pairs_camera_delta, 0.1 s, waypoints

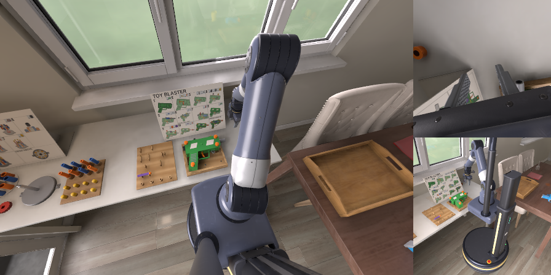R 164 -94 842, 3 46 89, 28 85 -45, 48. Base. Head -13 58. Camera 1519, 0 -53 -85

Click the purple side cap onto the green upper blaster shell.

position x=+38 y=-41 z=+26 rotation rx=+1.7 ry=-4.9 rz=-12.5 | base forward=+0 left=+0 turn_left=+0.0 | head pan=+0.0 tilt=-0.2
